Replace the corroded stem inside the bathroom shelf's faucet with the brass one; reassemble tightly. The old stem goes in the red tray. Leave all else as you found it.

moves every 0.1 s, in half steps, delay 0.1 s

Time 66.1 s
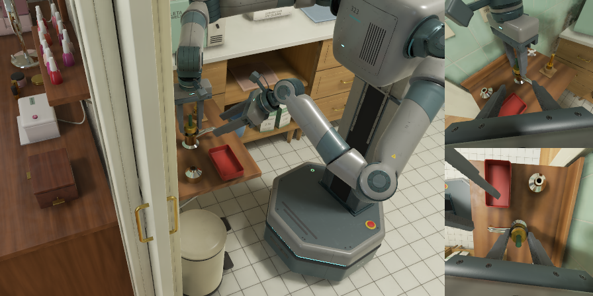C544 R483728509500600500405500468049e492661593 L506717502429567519526500597071e610703435

hold
hold
R502496501500480500460
R502496501500458500460
R502496501500426500461
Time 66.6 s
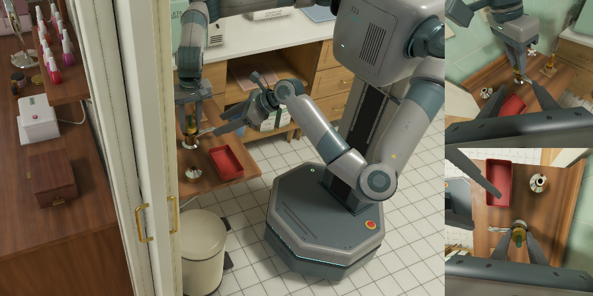C544 R483728509500600500407500462039e492661593 L506717502429567519526500597071e610703435

R502496501500402500500
R502496501500386500500
R502496501500380500500
R502496501500378500500
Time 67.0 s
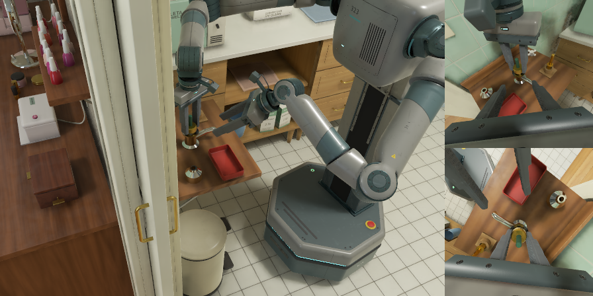C544 R483728509500600500442500419039e492660593 L506717502429567519526500597071e610703435

R502496501500378500500
R502496501500378500500
R502496501500378500500
R502496501500378500500
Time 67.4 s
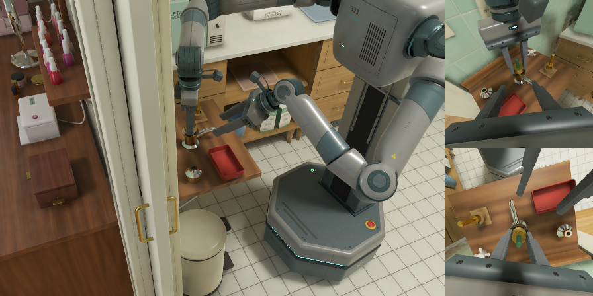C544 R483728509500600500510500401039e492658593 L506717502429567519526500597071e610703435

R502496501500378500500
R502494501500380500500
R502494501500382500500
R502492501500396500500
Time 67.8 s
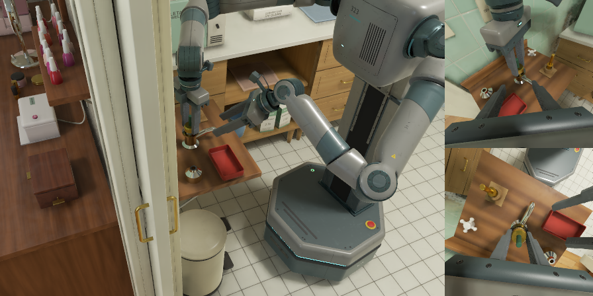C544 R483728509500600500573500432039e492657593 L506717502429567519526500597071e610703435

R502494501500414500500
R502496501500446500500
hold
hold
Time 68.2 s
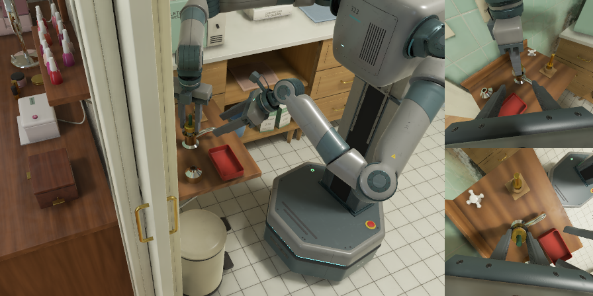C544 R483727509500600500596500472039e492656593 L506717502429567519526500597071e610703435

hold
hold
R504474499500502500500 L502498501500500500473
R504450499500506500500
R502422499500508500500
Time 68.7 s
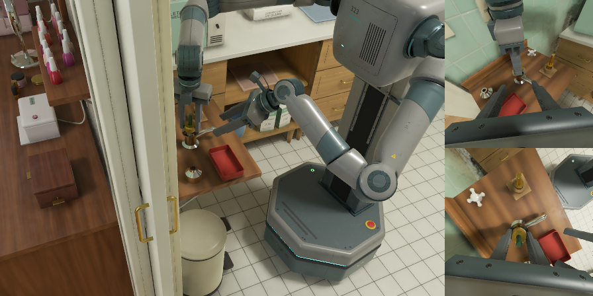C544 R483727509500600500596500473039e492656593 L506717502429567519526500597057e610703435

R501406502500510500500
R499398504500512500500
R494400513500514500500e499444504 L499498502e498500499
R477428539500516500500 L483496508
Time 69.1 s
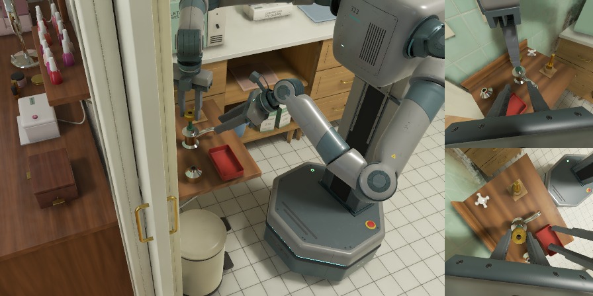C544 R483712509500600500595500468039e491648594 L506717502429568519526500597044e610703435

R456464569500516500500 L461494514
R439498595500516500500 L429494524501502498500
R430516605500516500500 L409496531
R429524607502516501500 L404506532
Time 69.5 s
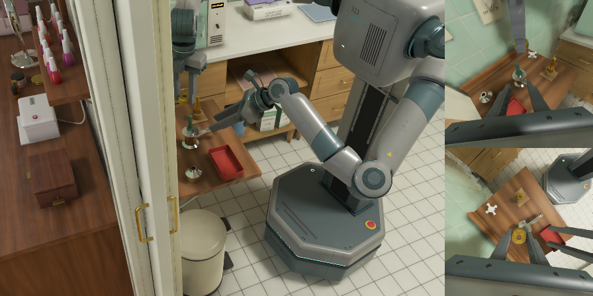C544 R477704518500600500591500459039e490643602 L500716504429568519526500597044e606702438

R433524600502514501500 L416516527
R446520585502512501500 L435526519
R457514565 L453528512
R477506537500506500500 L474522505
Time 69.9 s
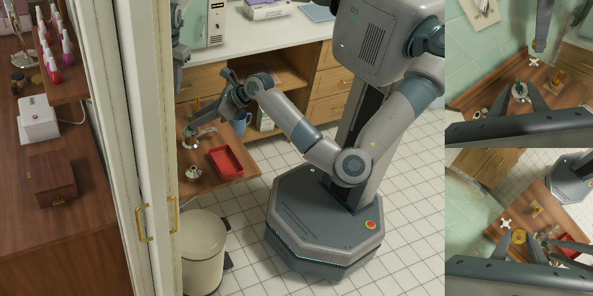C544 R465708535500600500587500451039e490646616 L484719509430569520527500596044e595700446

R491502516
hold
hold
hold
